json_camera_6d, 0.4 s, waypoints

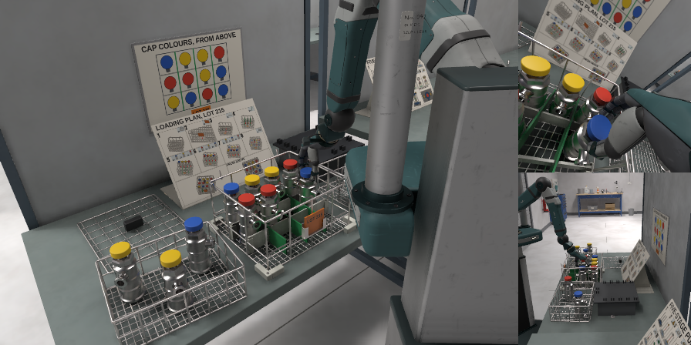R 151 -1 1156, -5 90 42, -29 -42 86, 50, tips 15 14 124, 24 80 126, 7 79 125. Base. Camera 1443, -6 -88 -46
{"arm": {"position": [0.151, -0.001, 1.156], "rotation": [-0.955, 0.085, -0.283, -0.292, -0.418, 0.860], "gripper": 0.050, "thumb": [0.015, 0.014, 0.124], "index": [0.024, 0.080, 0.126], "middle": [0.007, 0.079, 0.125]}, "base": [0.000, 0.000, 0.000]}

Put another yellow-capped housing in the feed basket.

{"arm": {"position": [0.150, -0.023, 1.145], "rotation": [-0.956, 0.086, -0.282, -0.291, -0.418, 0.860], "gripper": 0.050, "thumb": [0.015, 0.014, 0.124], "index": [0.024, 0.080, 0.126], "middle": [0.006, 0.080, 0.125]}, "base": [0.000, 0.000, 0.000]}
